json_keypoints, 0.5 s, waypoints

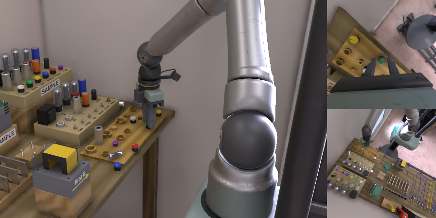R 398 -342 33, 0 0 -100, -74 67 0, 34. Camera -54 745 660, 31 -84 -44, -93 -36 3
{"arm": {"points": [397.9, -342.1, 152.6, 418.0, -360.5, 32.7, 377.9, -324.4, 32.5]}}

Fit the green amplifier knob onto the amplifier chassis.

{"arm": {"points": [398.3, -341.5, 146.2, 405.8, -348.5, 26.2, 390.8, -335.2, 26.2]}}
